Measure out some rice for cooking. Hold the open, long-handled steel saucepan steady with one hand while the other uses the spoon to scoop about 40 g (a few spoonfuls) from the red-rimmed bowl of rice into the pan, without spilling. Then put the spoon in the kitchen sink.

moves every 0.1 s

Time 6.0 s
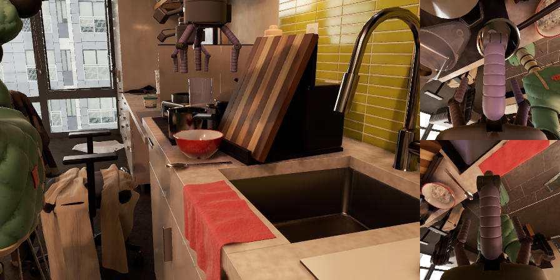C514 R496511433500600500527500404102e420423398 L482516553500600500527500404102e398434537

R499499500500500500494 L499498500500500500492
R499499501500499500500 L498499499501501499500
R499500502500497500488 L496500499502502498485
R500502505500492500500 L492501499504505497500
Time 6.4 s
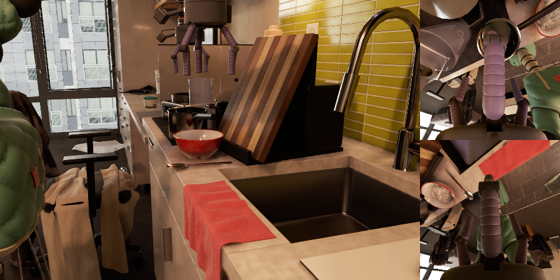C514 R496511434500600500529500404090e420423398 L482517553501600501526501403095e398434537

R500504509500487500493 L488502500506508495479
R501506513500483500500 L484504501509511493500
R501507516500479500494 L481505500511513491492
R502508518500476500500 L479506500512515490500
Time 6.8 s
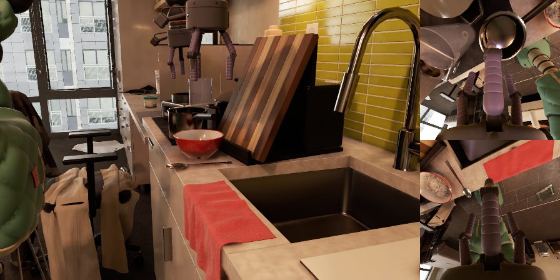C514 R497513437500600500544500410078e422424400 L478518553508599509516508402072e391429536

R502509519500475499494 L478506500513516490491
R503509519500475499500 L478506500513517490500
R503509519500475499494 L478506499513517490491
R503510519500474500500 L478506498513517489500
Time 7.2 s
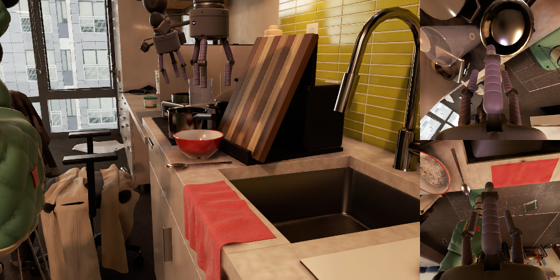C514 R498517444500600500570500429067e425426404 L470521554524595522498523403055e380422535

R502510519500474500494 L478506498513516489492
R502510519501474500500 L478506498513516489500
R502509519501475500494 L478506499513516490492
R502509519500475500500 L478506498513517490500
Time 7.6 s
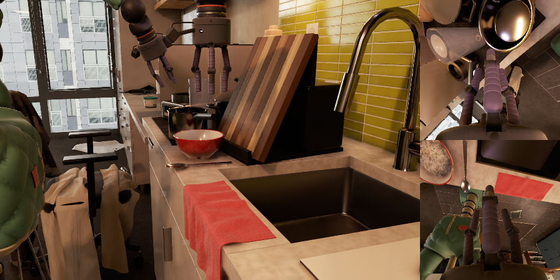C514 R499520450500600500586500449055e428428408 L465523554538588529486536408041e369419534

R503509519500475500494 L478506498513517490500
R503509519500474499500 L480507498512516490500
R503510519500474499494 L483508499512515491500
R502510519500475500500 L490512500510513492500
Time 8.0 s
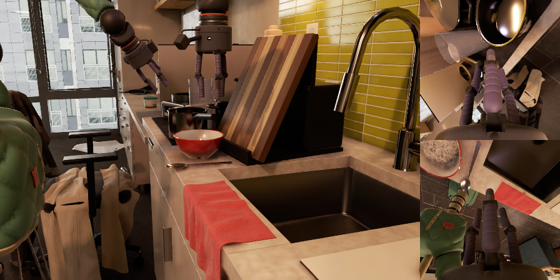C514 R501524457500600500598500480043e431431412 L458526554555577533474552419041e360420533

R502510519500475500494 L497516501509511493500
R503509519501475500500 L504521503507509494500
R503509519501474500497 L510524505505507496500
R503509519501475500500 L512524505504506497500
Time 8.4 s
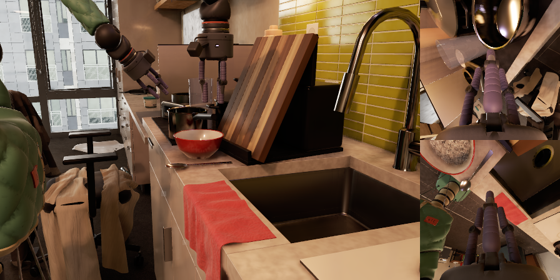C514 R502527464500600500600500509034e434434417 L459534555562571532470560426041e359427532

R503511518500475500500 L512522505504504497500
R503514517500475499500 L510518504503503497500
R503518515500474499500 L507512503502502498500
R502523512500474500500 L504507502
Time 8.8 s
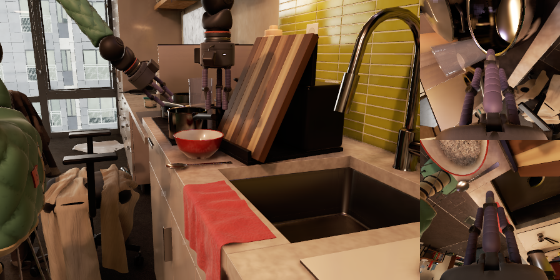C514 R503533469500600500593500537034e437438421 L463540557565569532469563429041e363434533

R503529510500474500500 L501502500501501499500
R504534508500475500500
R504537506501475500500
R504538505501477500500
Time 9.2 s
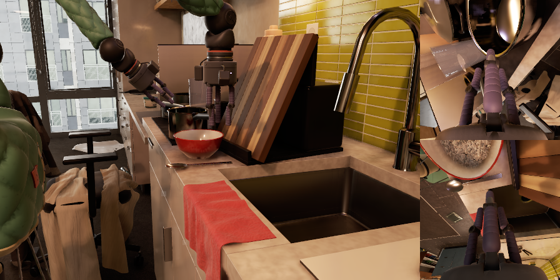C514 R505544472499600500579501562034e441444425 L463541557566568532469563429041e363435532

R503538504501480499500
R502535503500485499500
R501532501500490499500
R501524500500494500500
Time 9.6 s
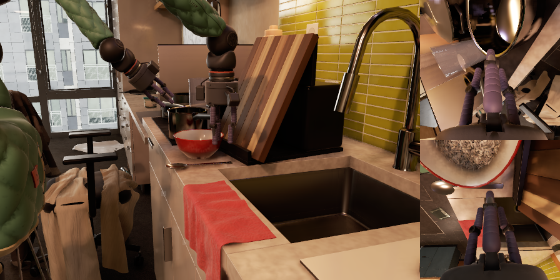C514 R506556473500600500567500574034e445450427 L463541557566568532469563429041e363435532

R500517500
R499510500
hold
R499501499
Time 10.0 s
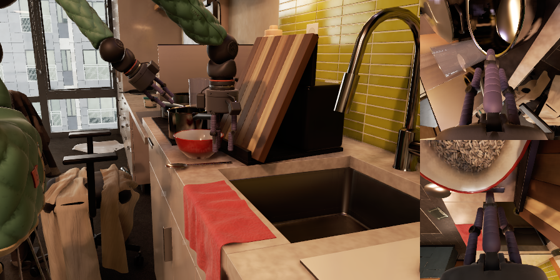C514 R506560474499600500566500575034e446453428 L463541557566568532469563429041e363435532

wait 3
R499498499
hold
R498496498 L499497499
L498497499
hold
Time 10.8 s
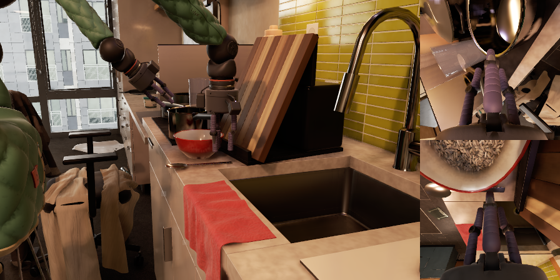C514 R506559473500600500566500575034e446453428 L463540557566568532469563429041e363435532

hold
hold
R500502500 L502501500e508501504
R501506502500501499500 L504505501
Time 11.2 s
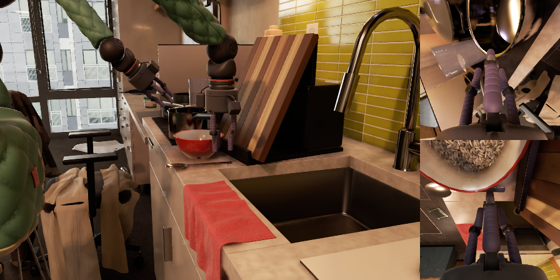C514 R506560473500600500566500575034e446453428 L463541557566568532469563429041e363435533

R502513505500502499500 L509511504
R504518507500503500500 L513515507
R504520507 L515517508
R503520505500502500500 L515517508
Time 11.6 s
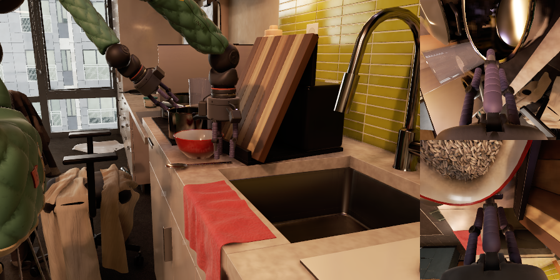C514 R508566476500600500568501573034e448457430 L468546559566568532469563429041e368438535

R502517503 L514516507
R500514501 L512513506
R499510500 L509509504
R499507499 L506506502
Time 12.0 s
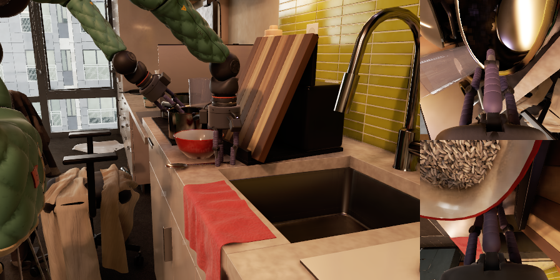C514 R508570476500600500569500573034e449461432 L472551561566568532469563429041e373443536

L503502501
hold
hold
R499503499500500500490 L500499499500500500467
R499503499500500500490
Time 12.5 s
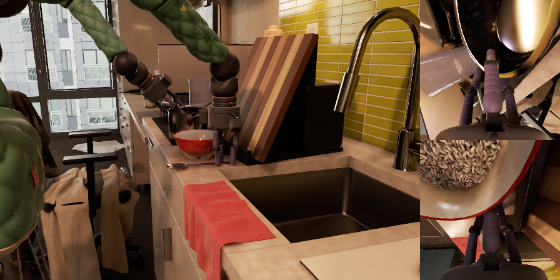C514 R508570476500600500569500573034e450461432 L472551562566568532469563429041e374444537

R499503499500500500490
hold
hold
R499503499500500500473
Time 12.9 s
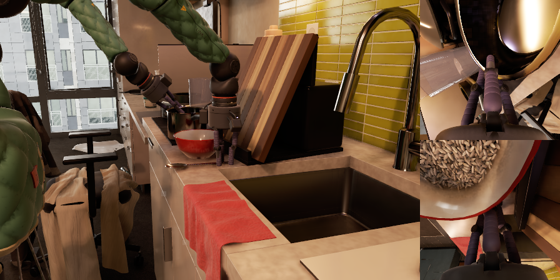C514 R508570476500600500569500573025e450462432 L473551562566568532469564429017e374444537

hold
hold
hold
hold
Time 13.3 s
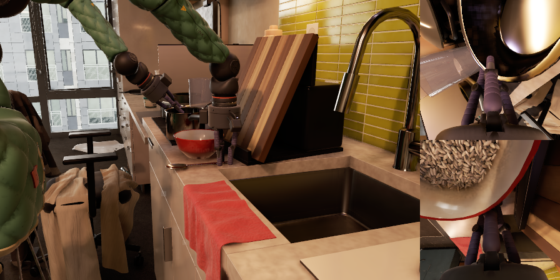C514 R508570476500600500569500573020e450462432 L472551562566568531469563429016e374444537

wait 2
R499500499
R499496498500501500500
R499487495500504499500
R500476491500507498500
R501463486500512495500
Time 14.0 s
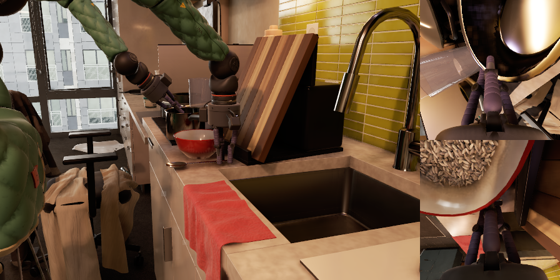C514 R508568475501600500571499570019e449459430 L472551562566568531469563428016e374444537

R501457482500517494500
R501456482500520492500
R500459483500521491500
R498464487499521489500
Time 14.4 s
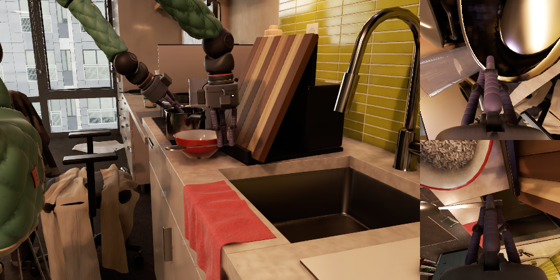C514 R509556471508600499582494557019e443448425 L472551562566568531469563429016e374444537

R496468490499521488500
R496470492498521487500
R495472492498521487500
R496473493498521487500
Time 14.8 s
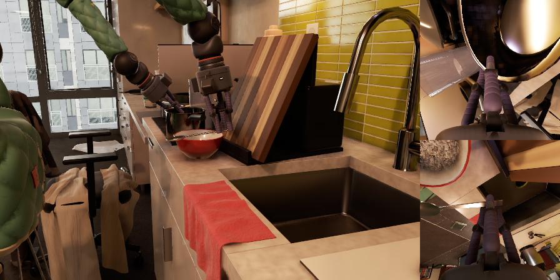C514 R508545467523597493592481533019e437440423 L472551562566568531469563428016e374444537

R495474493498522487500
R495474494497521487500
R494476496495521487500
R494478498493521487500
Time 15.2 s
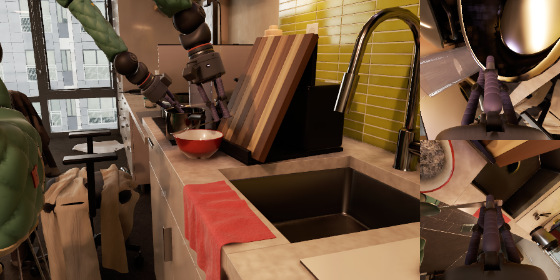C514 R506537466534593483594468512019e431435423 L472551562566568531469563428016e374444537

R493481500491521488500
R493483502490520489500
R492485503489520490500
R492486503489520490500
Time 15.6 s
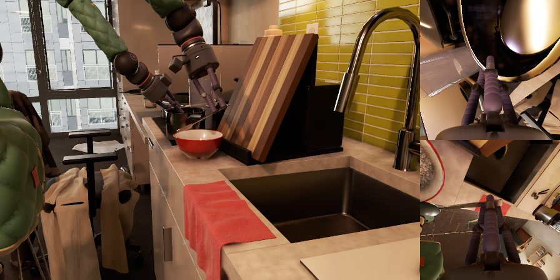C514 R504532466539585465590457495019e429436430 L472551562566568531469563428016e374444537

R491485504488520490500
R491485504488520489500
R491485504488520490500
R491485504488520490500
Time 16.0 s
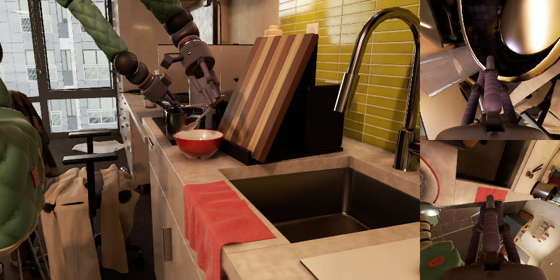C514 R502527468538575446582445482019e430441440 L472551562566568531469563428016e374444537

R491485504488520490500
R490486504488520490500
R490486504488519490500
R491487504489518490500
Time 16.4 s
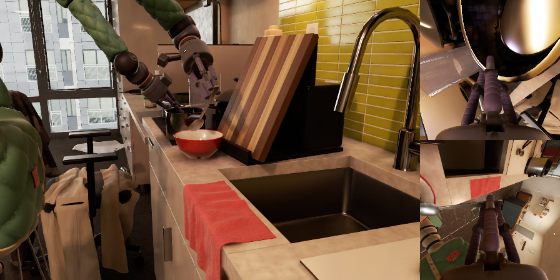C514 R499523470531562428570434473019e432448450 L472551562566568531469563428016e374444537

R492488503490516491500
R494490502493513493500
R495493501495509496500
hold
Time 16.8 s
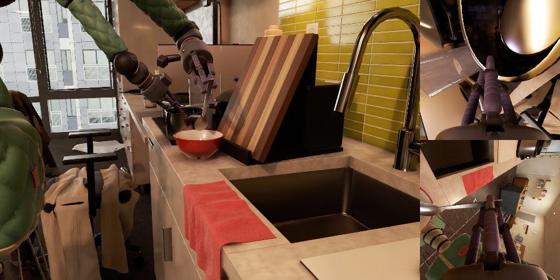C514 R497520471524553419559426469019e433454456 L472551562566568531469563428016e374444537

hold
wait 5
R499499498
hold
R500499498500500499500
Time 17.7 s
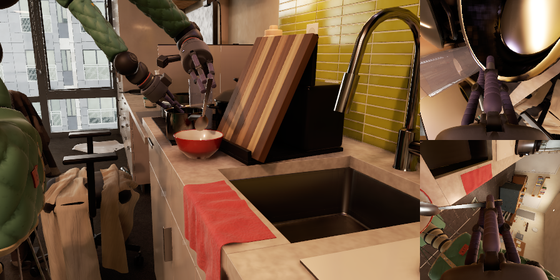C514 R497520471523552418558425469019e433455456 L472551562566568531469563428016e374444537

hold
hold
R499498498500500500500
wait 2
L500499499501498501500
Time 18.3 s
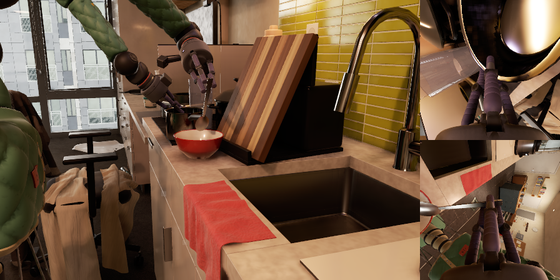C514 R497520471523552417558425469019e433455456 L472551562566568531469563428016e374444537

R499499499 L500499499501497501500
L501499500502495501500
L501499500502494500500
L502499500502493500500
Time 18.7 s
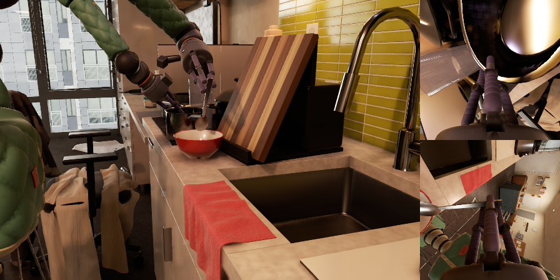C514 R497520471523552417558425469019e433455456 L472551562564569533472562427016e375443537

L503499500502494500500
L503499500503495500500
hold
hold
